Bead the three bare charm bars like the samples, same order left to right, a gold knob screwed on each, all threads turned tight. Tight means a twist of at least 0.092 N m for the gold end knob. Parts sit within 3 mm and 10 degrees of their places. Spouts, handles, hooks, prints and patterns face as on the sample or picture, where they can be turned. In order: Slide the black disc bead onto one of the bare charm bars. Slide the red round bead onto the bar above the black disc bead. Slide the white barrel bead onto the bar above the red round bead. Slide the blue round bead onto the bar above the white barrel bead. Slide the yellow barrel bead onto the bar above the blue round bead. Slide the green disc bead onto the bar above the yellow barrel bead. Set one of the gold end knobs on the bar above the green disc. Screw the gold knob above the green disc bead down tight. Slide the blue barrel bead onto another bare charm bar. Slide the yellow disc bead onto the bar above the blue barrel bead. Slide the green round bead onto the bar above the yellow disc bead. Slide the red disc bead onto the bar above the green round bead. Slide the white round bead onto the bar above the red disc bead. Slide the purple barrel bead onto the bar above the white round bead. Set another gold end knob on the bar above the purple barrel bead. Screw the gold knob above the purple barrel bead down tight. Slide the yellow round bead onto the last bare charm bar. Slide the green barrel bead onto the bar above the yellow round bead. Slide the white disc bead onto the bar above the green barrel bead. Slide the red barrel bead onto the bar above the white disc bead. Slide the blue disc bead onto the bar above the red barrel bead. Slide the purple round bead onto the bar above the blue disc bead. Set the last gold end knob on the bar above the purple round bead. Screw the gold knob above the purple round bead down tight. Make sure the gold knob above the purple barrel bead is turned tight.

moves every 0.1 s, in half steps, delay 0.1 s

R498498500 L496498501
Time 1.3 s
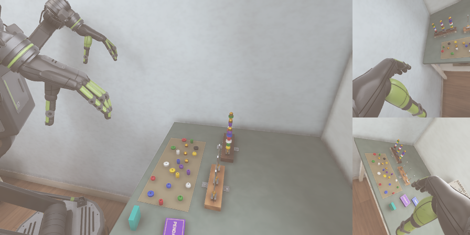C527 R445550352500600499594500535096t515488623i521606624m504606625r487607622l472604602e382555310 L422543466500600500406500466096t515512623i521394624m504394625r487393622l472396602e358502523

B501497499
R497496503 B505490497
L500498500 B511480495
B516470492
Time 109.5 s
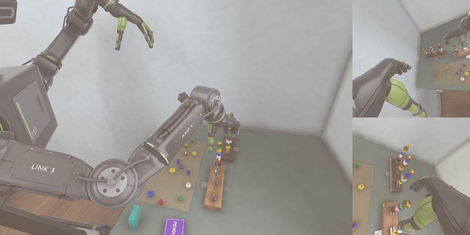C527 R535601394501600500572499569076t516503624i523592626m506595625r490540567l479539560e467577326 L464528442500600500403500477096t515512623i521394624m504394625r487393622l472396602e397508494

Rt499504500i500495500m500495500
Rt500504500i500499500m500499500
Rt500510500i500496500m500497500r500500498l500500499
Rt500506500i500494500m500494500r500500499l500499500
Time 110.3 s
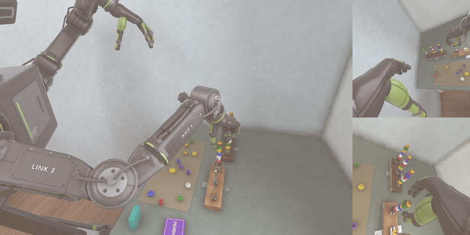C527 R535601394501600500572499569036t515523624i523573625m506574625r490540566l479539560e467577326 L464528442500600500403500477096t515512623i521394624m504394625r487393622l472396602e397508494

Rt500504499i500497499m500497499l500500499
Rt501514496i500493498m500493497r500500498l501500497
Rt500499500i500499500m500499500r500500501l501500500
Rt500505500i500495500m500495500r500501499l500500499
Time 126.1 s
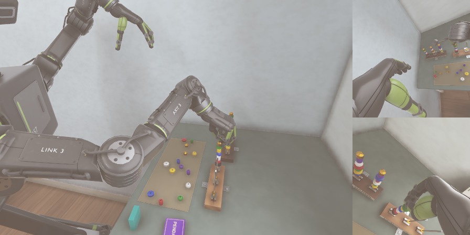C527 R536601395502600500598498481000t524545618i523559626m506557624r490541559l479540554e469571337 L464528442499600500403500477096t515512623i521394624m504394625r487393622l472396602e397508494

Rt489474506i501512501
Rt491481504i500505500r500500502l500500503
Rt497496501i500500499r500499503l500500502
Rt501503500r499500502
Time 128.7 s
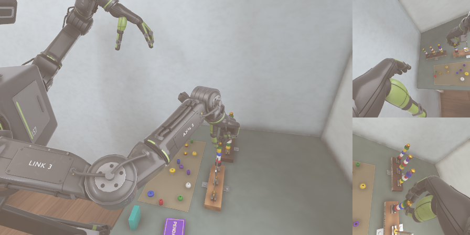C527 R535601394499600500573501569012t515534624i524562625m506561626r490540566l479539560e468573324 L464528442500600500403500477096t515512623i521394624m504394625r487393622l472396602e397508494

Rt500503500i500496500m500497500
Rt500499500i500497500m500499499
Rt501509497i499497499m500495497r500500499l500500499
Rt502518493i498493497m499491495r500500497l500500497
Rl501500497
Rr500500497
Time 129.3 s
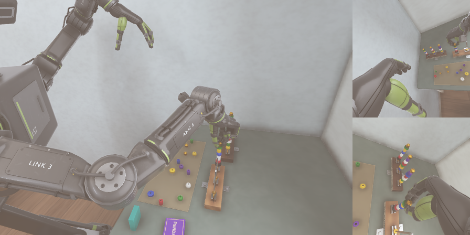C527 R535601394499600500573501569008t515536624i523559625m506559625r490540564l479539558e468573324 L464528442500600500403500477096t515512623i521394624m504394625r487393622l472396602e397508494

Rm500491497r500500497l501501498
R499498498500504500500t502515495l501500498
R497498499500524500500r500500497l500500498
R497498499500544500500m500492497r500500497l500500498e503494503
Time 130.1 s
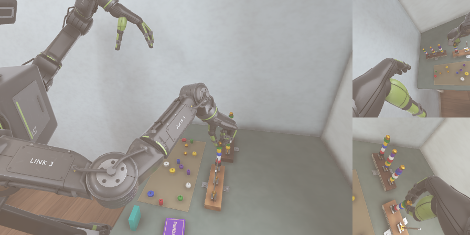C527 R535601394499600500594500534008t512536624i523559625m506559625r490541558l479540552e468573325 L464528442500600500403500477096t515512623i521394624m504394625r487393622l472396602e397508494

Rr499501499
Rt506520493i498492497m499490496l500501499
R497498499500504500500t506522491i498490496m500491496r499502499
R498498501500518500500t506523491i498489496
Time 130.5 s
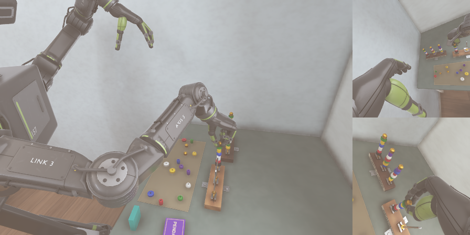C527 R535602394499600500595501532006t513537624i524559625m506557625r490542556l478541551e468573326 L464528442500600500403500477096t515512623i521394624m504394625r487393622l472396602e397508494

R498498501498528501500
R498496501500520500500t507522491
R498498501500508500500
hold
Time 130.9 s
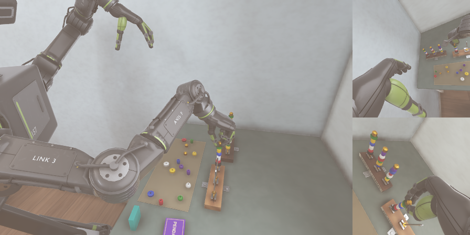C527 R535602394499600500598501519006t512537624i525558625m506557625r490543556l478542551e468573328 L464528442500600500403500477096t515512623i521394624m504394625r487393622l472396602e397508494

hold
R498498501500514500500
R498498501500526500500t509522491
R498498501500518500500
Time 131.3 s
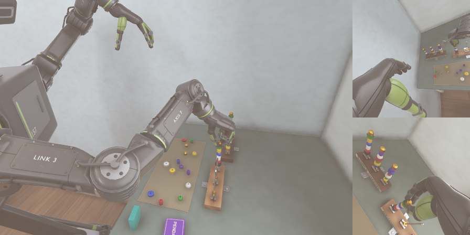C527 R534602394499600500600501510006t512537624i525558625m506558625r490543556l478542551e469573330 L464528442500600500403500477096t515512623i521394624m504394625r487393622l472396602e397508494

R498498501500506500500
hold
hold
R498498501500514500500t510523491i497490496m499490496
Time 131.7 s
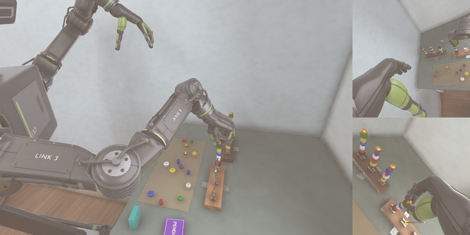C527 R534602394499600500600501507006t512537624i525558625m506558625r490543556l478542551e469572331 L464528442500600500403500477096t515512623i521394624m504394625r487393622l472396602e397508494

R498496501500526500500
R498496501500520500500
hold
hold
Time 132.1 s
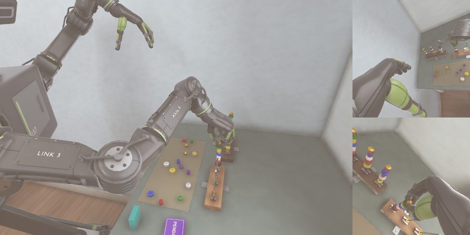C527 R534602394499600500600501495006t513537624i524558625m505558625r490543556l478542551e469572333 L464528442500600500403500477096t515512623i521394624m504394625r487393622l472396602e397508494

R498498501500512500500
R498498501500524500500t510523490i497488495
R498498501500520500500
hold
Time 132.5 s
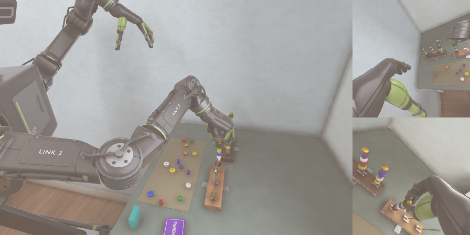C527 R534602394499600500599501483006t514537624i524558625m505558625r490543556l478542551e469572336 L464528442500600500403500477096t515512623i521394624m504394625r487393622l472396602e397508494

hold
hold
R500498500500514500500
R500498500500524500500
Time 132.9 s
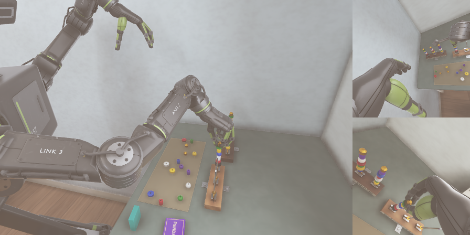C527 R534602394499600500598501479006t514537624i524558625m505557625r490543556l478542551e469571338 L464528442500600500403500477096t515512623i521394624m504394625r487393622l472396602e397508494

R500498500500518500500
hold
hold
R499498498500514500500
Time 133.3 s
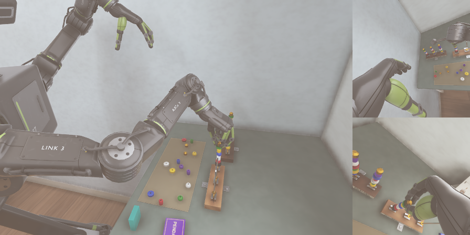C527 R534602394499600500596501471006t514537624i524558625m505557625r490543556l478542551e468571340 L464528442500600500403500477096t515512623i521394624m504394625r487393622l472396602e397508494

R499498498499526498500
R499498498499520498500
Rm501492497
hold
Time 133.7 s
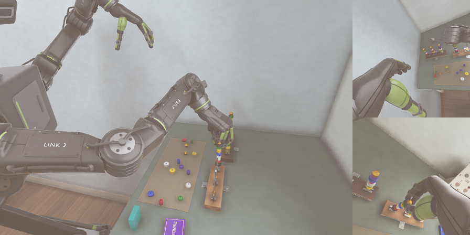C527 R534602394499600499591500460006t515537624i524559625m505557625r490543556l478542551e468570343 L464528442500600500403500477096t515512623i521394624m504394625r487393622l472396602e397508494

hold
hold
hold
R500498500502514499500
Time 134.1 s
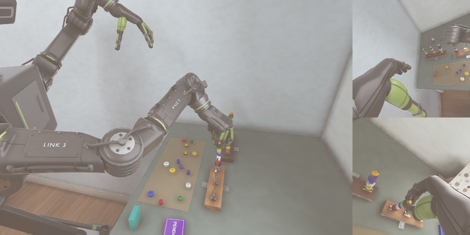C527 R534602394499600499591500460006t516537624i524559625m506557625r490543556l478542551e468570343 L464528442500600500403500477096t515512623i521394624m504394625r487393622l472396602e397508494

R500496500502526499500e499484526
R500496500500518500500
R500498500500506500500
hold
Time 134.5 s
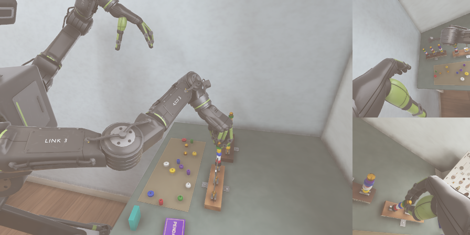C527 R534602394499600499586501449006t516537624i524559625m506557625r490543556l478542551e468568347 L464528442500600500403500477096t515512623i521394624m504394625r487393622l472396602e397508494

hold
R499498498500514500500
R499496498500526500500
R499496498500520500500
Rt506523490
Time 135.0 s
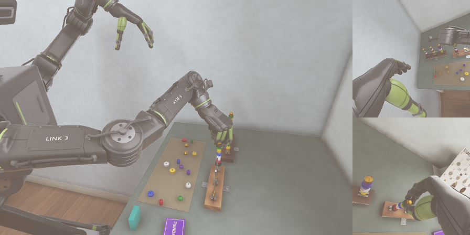C527 R534602394499600499580501440006t516537624i524559625m507557625r490543556l478542551e467567351 L464528442500600500403500477096t515512623i521394624m504394625r487393622l472396602e397508494

hold
hold
R499498498501514497500
R499496498501526497500
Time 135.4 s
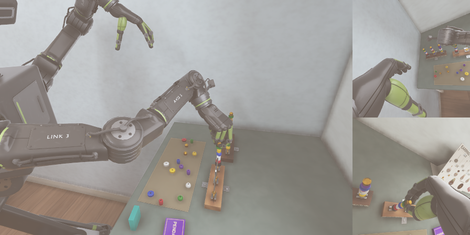C527 R534602394499600500578501438006t515537624i524559625m507557625r490543556l478542551e467567352 L464528442500600500403500477096t515512623i521394624m504394625r487393622l472396602e397508494

R499496498500520500500
hold
hold
hold
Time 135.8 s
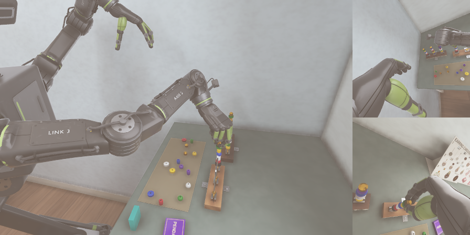C527 R534602394499600499571500429006t515537624i524559625m507557625r490543556l478542551e466565356 L464528442500600500403500477096t515512623i521394624m504394625r487393622l472396602e397508494

R499498498500514500500
R499496498500524500500e488474537
R499496496500518500500
hold
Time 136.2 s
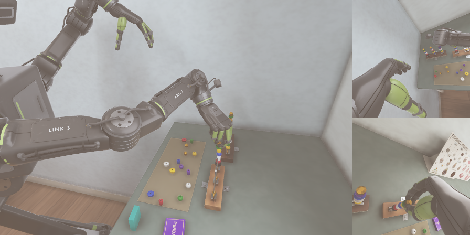C527 R534602395498600500563501422006t516537624i524559625m507557625r490543556l478542551e465562360 L463528442500600500403500477096t515512623i521394624m504394625r487393622l472396602e397508494

hold
hold
R500496496501514497500e493480526
R501496497499528498500t504523490m499494497 Le502500499
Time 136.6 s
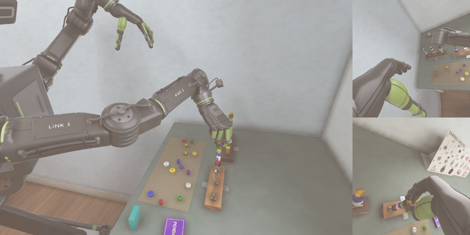C527 R534602395498600500561501421006t516537624i524559625m506556625r490543556l478542551e464561362 L464528442500600500403500477096t515512623i521394624m504394625r487393622l472396602e397507494

R500496496499524498500
hold
R500494494500504500500
hold
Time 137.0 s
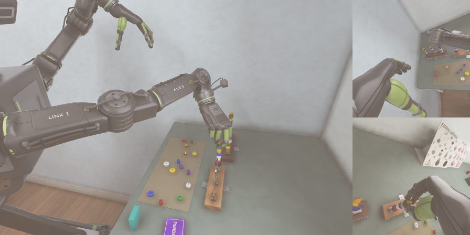C527 R535602395499600499550500413006t514537624i524558625m505557625r490543556l478542551e460556371 L464528442500600500403500477096t515512623i521394624m504394625r487393622l472396602e397508494

hold
R497498497500500500500
hold
hold
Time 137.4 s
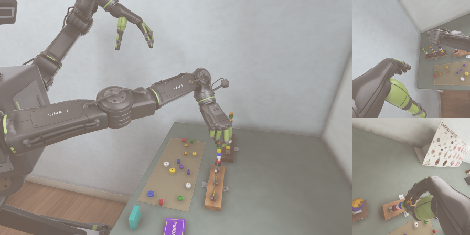C527 R535602395498600499549500413006t514537624i524558625m505558625r490543556l478542551e459555373 L464528442500600500403500477096t515512623i521394624m504394625r487393622l472396602e397507494

hold
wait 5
R499496496502496499500t505515495i498492497m500495498
R500494494502492499500t501504499i500498499m500499499
R500494494501484497500t500498500i500501500m500501500
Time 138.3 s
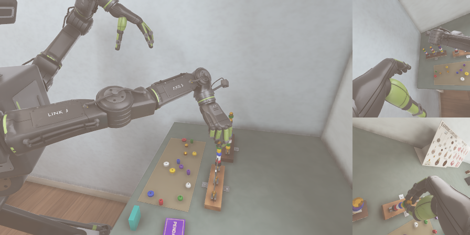C527 R535602395498600500551501414007t514536624i524559625m505558625r490543556l478542551e461557368 L463528442500600500403500477096t515512623i521394624m504394625r487393622l472396602e397508494

R498496494499476498500t500497500i500504500m500504500e529516440
R499498496500460500500t501494499i500507500m500507500r500500501l500500501
R497500497501442502500t501494500i500505501m500507500r500500503l500499504e528516410
R494502496501430502500m501504500r500499504l500499503
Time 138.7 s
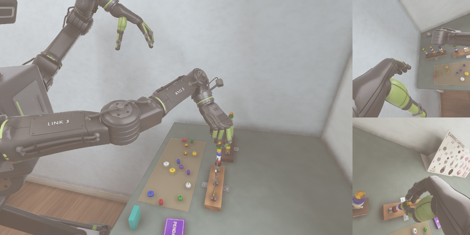C527 R535601395500600500570500429018t514531624i524564625m505563625r490543557l478542551e468562352 L464528442500600500403500477096t515512623i521394624m504394625r487393622l472396602e397508494

R494500496501422502500t501498500m501501500r500498507l501498505
R495500498501414502500l500500503
R497498499501410502500t500501500r500501503l500500503
R499498498501410502500r500500502l500500502
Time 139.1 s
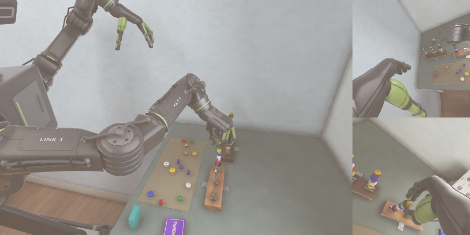C527 R534602394499600499598501482023t515528624i524565626m506566625r490541564l478540557e470566332 L464528442500600500403500477096t515512623i521394624m504394625r487393622l472396602e397508494

R499498498503412501500
R497498499503412501500
R497498499503410501500r500499501l501500501
R499498498502424499500
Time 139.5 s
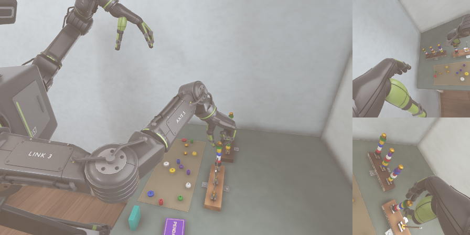C527 R534601394499600499588501547022t515529624i524565626m506565625r490541565l478540558e469568322 L464528442500600500403500477096t515512623i521394624m504394625r487393622l472396602e397508494

R500498500502460499500
R500498500500488500500l500499501
R497498499
hold
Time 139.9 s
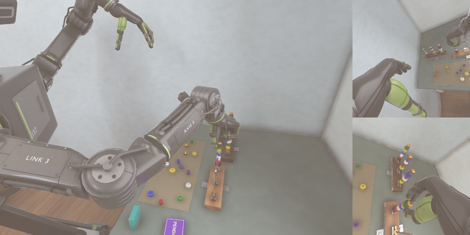C527 R535601394499600500572501569022t515529624i524565626m506565625r490540566l478539560e469568322 L464528442500600500403500477096t515512623i521394624m504394625r487393622l472396602e397508494

hold
Rt500504500i500494500m500495500
R499500496
Rt500504500i500493499m500495500
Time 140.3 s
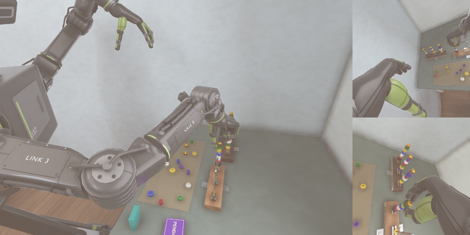C527 R535602394499600500572501569015t515531624i524561626m506562625r490540566l478539560e469569322 L464528442500600500403500477096t515512623i521394624m504394625r487393622l472396602e397508494

R497498497t500504500i500493499m500495500
Rt500504500i500499500m500498500
Rt500504500m500500499
Rt500503499i499496499m500496499
Rt501511496i498490497m499491497r500501498l501501498
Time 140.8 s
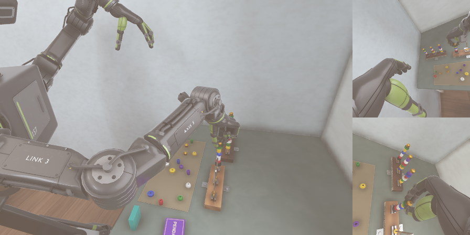C527 R535601394499600500572501569010t515535624i524559626m506561626r490540566l478539560e469569321 L464528442500600500403500477096t515512623i521394624m504394625r487393622l472396602e397508494

Rt502519492i497486495m499487494r500500497
Rt502522491i497486494m499486493r500500497l501501497
Ri497488495m500486493r500500497
R499498496500504500500r500500497l501500498
R499496496500524500500r500500497l500500498
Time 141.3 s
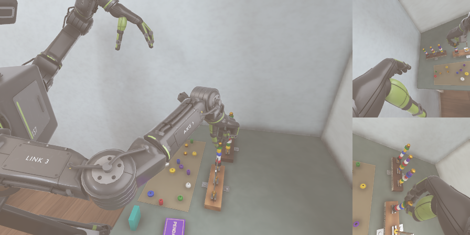C527 R535602394500600500573500568007t515536624i524556625m506560626r490540562l479540556e469569321 L464528442500600500403500477096t515512623i521394624m504394625r487393622l472396602e397508494

R497496497500544500500r500500497l500500498
R499496496500554500500
R499498496500552500500t505521491r500501497l500501498
R500496496500534500500
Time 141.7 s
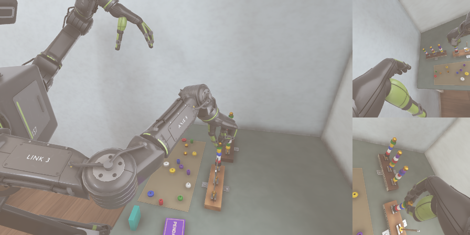C527 R534602394500600500592500539007t512537623i524555625m507561626r490540559l478540554e469569323 L464528442500600500403500477096t515512623i521394624m504394625r487393622l472396602e397508494

hold
R500496494t508522492m498484493r500501499l500501498
hold
R500496494500504500500
